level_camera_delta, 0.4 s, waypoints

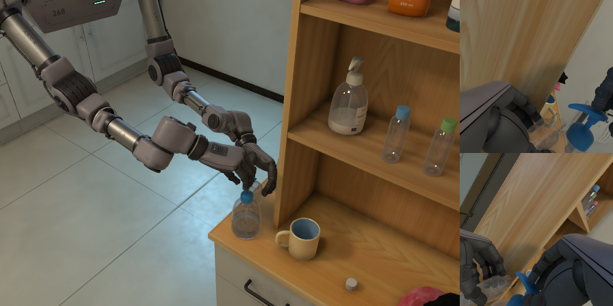R 30 751 828, 37 93 -2, 92 -37 -13, 14, tips 15 32 124, 22 61 125, 5 61 126, -12 62 122, -31 63 109. L 72 828 873, -22 49 -84, -96 2 26, 33, tips 15 -21 124, 22 -69 125, 5 -69 125, -13 -68 122, -32 -65 110. Base. Camera 1837, 0 63 78, 100 0 0

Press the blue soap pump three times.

R500493499501500501501t500500500i500500500m500501500r500500500l501500500 L500500500500500500485t500488498i500505499m500505498r500502499l500499500 B500500500
